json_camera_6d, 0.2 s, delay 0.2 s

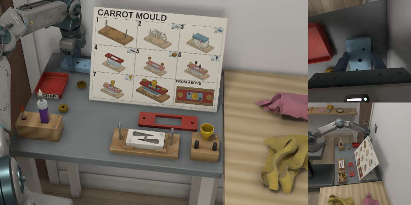R -283 -144 1577, -2 74 67, 21 -65 73, 56. Base. Camera 982, 3 -74 -67
{"arm": {"position": [-0.283, -0.144, 1.577], "rotation": [-0.977, -0.155, 0.145, 0.212, -0.654, 0.727], "gripper": 0.056}, "base": [0.000, 0.000, 0.000]}

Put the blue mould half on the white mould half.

{"arm": {"position": [-0.294, -0.158, 1.496], "rotation": [-0.936, -0.249, 0.249, 0.352, -0.625, 0.697], "gripper": 0.045}, "base": [0.000, 0.000, 0.000]}
